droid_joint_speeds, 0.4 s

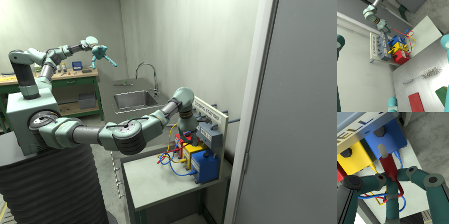R joints 99 59 -86 76 -131 113 -37, 567 -477 1081, 19 -4 -98, -95 -27 -17, 0, tips 0 -8 143, 13 5 144, -2 0 143. L joints 146 55 -127 86 -26 86 151, 446 196 1391, 2 -93 -38, -89 16 -43, 142, tips 0 82 147, 71 -41 147, -71 -41 147. Torso joints 395. Base. Camera 51 -1006 1580, 54 73 -42, 80 -60 -2

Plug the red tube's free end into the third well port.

[-0.01, -0.04, 0.00, -0.09, 0.01, -0.02, -0.04, 0.71, 0.000, 0.000, 0.000, 0.000, 0.000, 0.000, 0.000, 0.000, 0.000, 0.00, 0.00, 0.00, 0.00, 0.00, 0.00, 0.00, 0.00, 0.000, 0.000, 0.000, 0.000, 0.000, 0.000, 0.000, 0.000, 0.000, 0.000, 0.000, 0.000, 0.000]
